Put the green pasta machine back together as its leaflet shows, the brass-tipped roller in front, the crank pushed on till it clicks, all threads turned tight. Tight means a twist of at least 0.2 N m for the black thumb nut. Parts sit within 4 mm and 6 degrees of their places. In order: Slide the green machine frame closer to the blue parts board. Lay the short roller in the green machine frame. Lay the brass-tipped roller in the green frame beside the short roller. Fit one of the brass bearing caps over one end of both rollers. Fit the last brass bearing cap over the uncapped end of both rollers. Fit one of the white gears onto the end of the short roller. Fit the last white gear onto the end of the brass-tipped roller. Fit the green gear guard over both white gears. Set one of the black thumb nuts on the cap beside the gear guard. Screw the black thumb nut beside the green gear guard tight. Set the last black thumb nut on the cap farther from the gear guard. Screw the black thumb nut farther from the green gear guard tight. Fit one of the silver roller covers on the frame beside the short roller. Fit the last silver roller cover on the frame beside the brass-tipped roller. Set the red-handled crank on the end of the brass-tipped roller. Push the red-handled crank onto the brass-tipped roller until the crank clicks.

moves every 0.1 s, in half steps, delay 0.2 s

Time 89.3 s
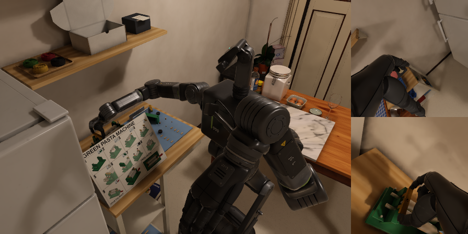C537 R386735520498600500415499553042t516508624i515585626m507545563r490543556l478542551e465687562 L513616325500600500577500564096t515512623i521394624m504394625r487393622l472396602e575631350

R502508499
R502508499
R502508499t500523498
R502508499
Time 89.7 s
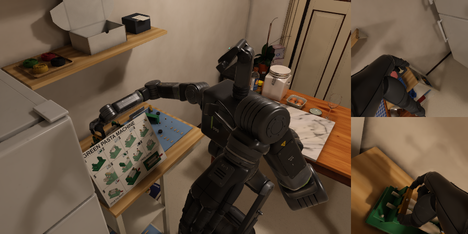C537 R386737520499600500415499553042t516508624i515585626m507545563r490543556l478542551e466688562 L513616325500600500577500564096t515512623i521394624m504394625r487393622l472396602e575631350

R504508498
R502496499
R503496501
hold
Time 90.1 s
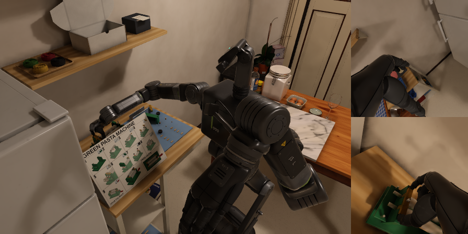C537 R386739520498600500415499553042t515508624i515585626m507545563r490543556l478542551e466688561 L513616325500600500577500564096t515512623i521394624m504394625r487393622l472396602e575631350

hold
hold
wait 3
R504498500500498500500t502524497
R504502500
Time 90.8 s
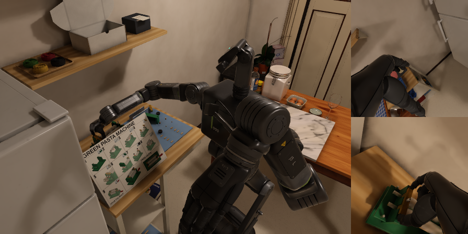C537 R386739520499600500415499553042t515508624i515585626m507545563r490543556l478542551e466688562 L513616325500600500577500564096t515512623i521394624m504394625r487393622l472396602e575631350

R503506501
R503508501
R502496499
hold
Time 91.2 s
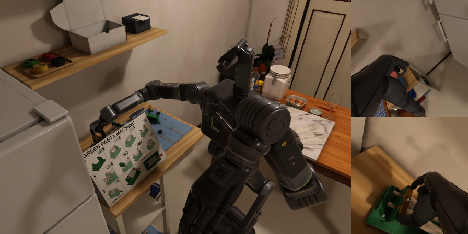C537 R386739520499600500415499552042t516508624i515585626m507545563r490543556l478542551e466688562 L513616325500600500577500564096t515512623i521394624m504394625r487393622l472396602e575631350

hold
hold
hold
hold
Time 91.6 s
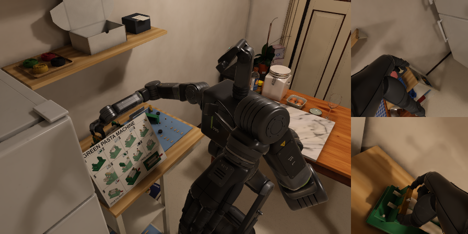C537 R386739520499600500415499552042t516508624i515585626m507545563r490543556l478542551e466688562 L513616325500600500577500564096t515512623i521394624m504394625r487393622l472396602e575631350

hold
R504488500
R504480500
R503474501
R502474499
R502472499
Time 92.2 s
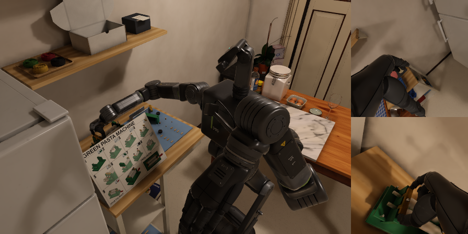C537 R386738520499600500415499552042t516508624i515585626m507545563r490543556l478542551e466687562 L513616325500600500577500564096t515512623i521394624m504394625r487393622l472396602e575631350

R504474498
R502480499
R502490499
hold
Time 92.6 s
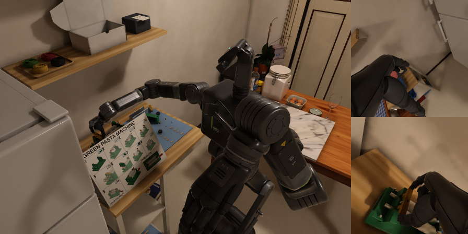C537 R386733520499600500415499552042t516508624i515585626m507545563r490543556l478542551e465686563 L513616325500600500577500564096t515512623i521394624m504394625r487393622l472396602e575631350

hold
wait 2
R505496502
hold
hold
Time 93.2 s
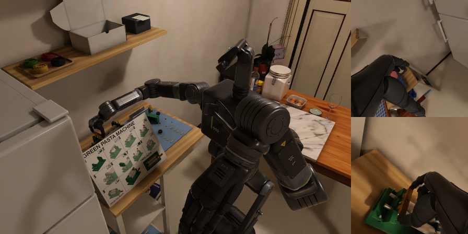C537 R386733520499600500415499552042t516508624i515585626m507545563r490543556l478542551e465685562 L513616325500600500577500564096t515512623i521394624m504394625r487393622l472396602e575631350

hold
hold
R501498497500502500500
R499502498497502499500
R501506497
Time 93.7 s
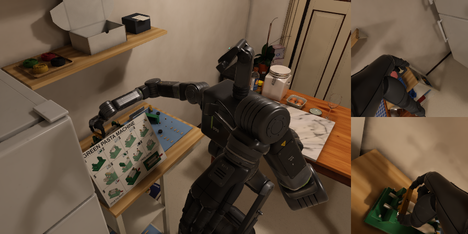C537 R386733520499600500415499552042t516508624i515585626m507545563r490543556l478542551e465685563 L513616325500600500577500564096t515512623i521394624m504394625r487393622l472396602e575631350

R502508499
R504508498
R503508501
R503508501
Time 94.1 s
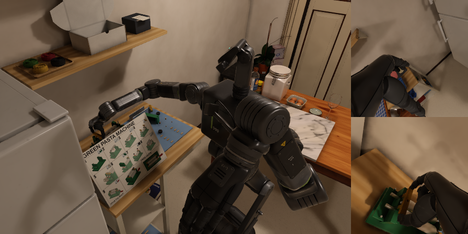C537 R386734520499600499415500553042t516508624i515585626m507545563r490543556l478542551e465686562 L513616325500600500577500564096t515512623i521394624m504394625r487393622l472396602e575631350

R503508501
R502508499
R502508499
R502508499
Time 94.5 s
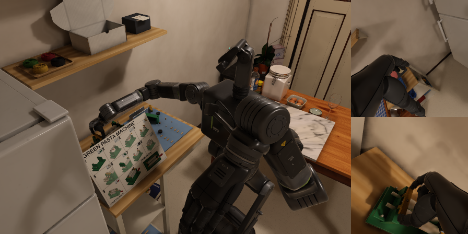C537 R386737520499600499415500553042t516508624i515585626m507545563r490543556l478542551e466687562 L513616325500600500577500564096t515512623i521394624m504394625r487393622l472396602e575631350

R504508498
R504510498
R504508500
R502496499
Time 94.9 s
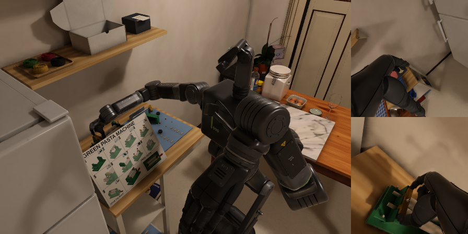C537 R386739520499600499415500553042t516508624i515585626m507545563r490543556l478542551e466688562 L513616325500600500577500564096t515512623i521394624m504394625r487393622l472396602e575631350

R503496501
hold
hold
hold
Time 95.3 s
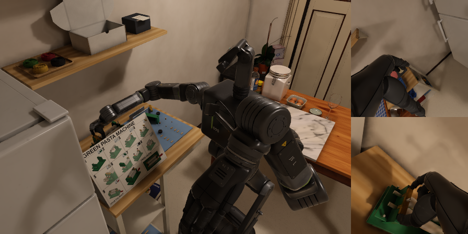C537 R386739520499600499415500553042t516508624i515585626m507545563r490543556l478542551e466689562 L513616325500600500577500564096t515512623i521394624m504394625r487393622l472396602e575631350

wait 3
R502498499503502501500
R502502499
R502506499
hold
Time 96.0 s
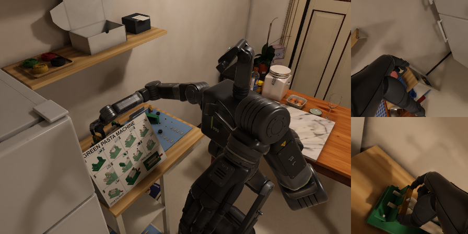C537 R386739520499600499415499553042t516508624i515585626m507545563r490543556l478542551e466689562 L513616325500600500577500564096t515512623i521394624m504394625r487393622l472396602e575631350

R502496499
hold
hold
hold
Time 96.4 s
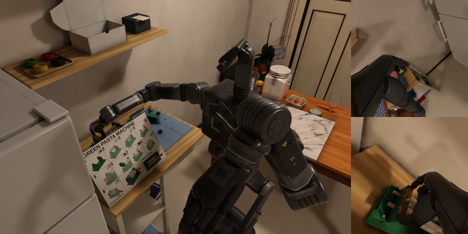C537 R386739520499600500416499554042t516508624i515585626m507545563r490543556l478542551e466689561 L513616324500600500577500564096t515512623i521394624m504394625r487393622l472396602e575631350

R503498501
hold
R503496501
R503488501
